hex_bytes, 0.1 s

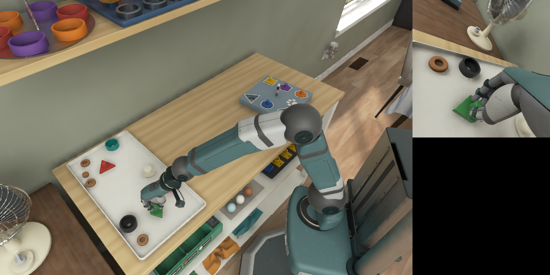R -191 862 497, 0 100 2, -100 0 3, 10, tips 15 34 125, 25 59 126, 6 59 125. Base. Camera 898, -1 72 69, 100 2 0

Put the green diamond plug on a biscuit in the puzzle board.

8058017FD7EB7B577DFFF7FF8307F58017E1801800800800800800800
